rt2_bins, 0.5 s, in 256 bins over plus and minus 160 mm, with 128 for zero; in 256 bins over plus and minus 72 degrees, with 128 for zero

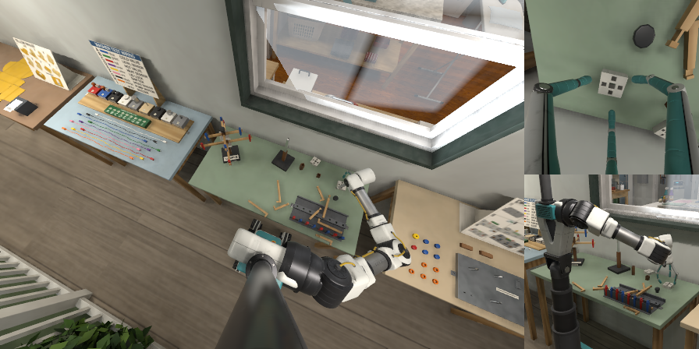R 615 -341 48, 21 1 -98, 21 98 5, 88, tips 0 -50 200, 44 25 200, -43 25 199. Base. Camera 37 13 1179, 35 15 -92, 39 -92 -1

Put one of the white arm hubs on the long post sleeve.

0 129 128 125 122 135 170 126 128 128 128 128 128 128 128 128 128 128 128 128
